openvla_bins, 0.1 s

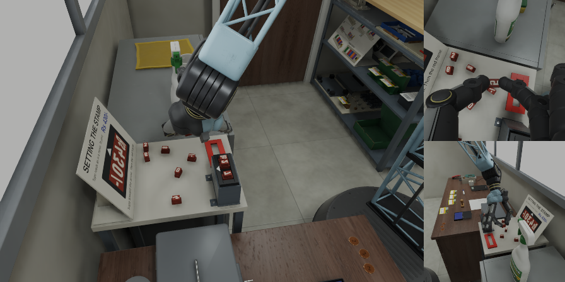R -58 -34 747, -19 20 96, 93 -27 24, 13, tips 0 -20 176, 30 102 174, 0 17 178, -30 100 175. Camera 598, -1 -73 -68

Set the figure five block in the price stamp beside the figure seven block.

128 127 125 128 133 133 0 128 128 128 128 128 128 128 128 128 128 128 128
